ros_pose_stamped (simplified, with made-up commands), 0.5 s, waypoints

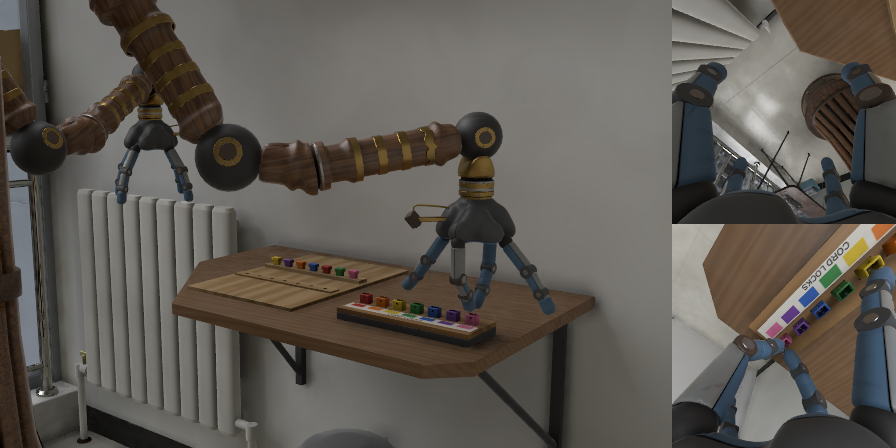R 363 -826 68, 0 0 -100, 98 -18 0, 5, tips 0 -13 178, 135 0 167, 0 12 178, -137 0 165. L 591 85 175, 0 0 -100, 0 -100 0, 195, tips 0 110 179, 110 0 179, 0 -110 179, -110 0 179. Camera -939 -1261 432, 87 47 -17, 48 -88 0
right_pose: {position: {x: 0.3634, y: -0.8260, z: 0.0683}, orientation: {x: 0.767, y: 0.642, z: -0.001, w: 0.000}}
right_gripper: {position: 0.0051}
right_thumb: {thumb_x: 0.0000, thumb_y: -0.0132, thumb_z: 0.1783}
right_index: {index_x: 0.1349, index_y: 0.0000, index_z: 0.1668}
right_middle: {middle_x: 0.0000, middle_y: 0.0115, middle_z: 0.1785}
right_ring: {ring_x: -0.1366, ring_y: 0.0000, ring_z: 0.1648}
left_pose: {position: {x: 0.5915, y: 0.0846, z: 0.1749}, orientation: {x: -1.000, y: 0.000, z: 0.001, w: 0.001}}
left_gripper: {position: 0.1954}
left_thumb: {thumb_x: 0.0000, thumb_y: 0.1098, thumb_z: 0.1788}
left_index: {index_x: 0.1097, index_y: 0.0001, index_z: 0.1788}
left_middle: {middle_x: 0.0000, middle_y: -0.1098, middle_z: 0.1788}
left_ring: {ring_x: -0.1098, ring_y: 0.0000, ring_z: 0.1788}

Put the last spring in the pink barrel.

right_pose: {position: {x: 0.3640, y: -0.8257, z: 0.0586}, orientation: {x: 0.767, y: 0.642, z: -0.001, w: 0.000}}
right_gripper: {position: 0.0020}
right_thumb: {thumb_x: 0.0000, thumb_y: -0.0121, thumb_z: 0.1782}
right_index: {index_x: 0.1399, index_y: 0.0000, index_z: 0.1628}
right_middle: {middle_x: 0.0000, middle_y: 0.0105, middle_z: 0.1775}
right_ring: {ring_x: -0.1362, ring_y: 0.0000, ring_z: 0.1650}
left_pose: {position: {x: 0.5916, y: 0.0845, z: 0.1748}, orientation: {x: -1.000, y: 0.000, z: 0.001, w: 0.001}}
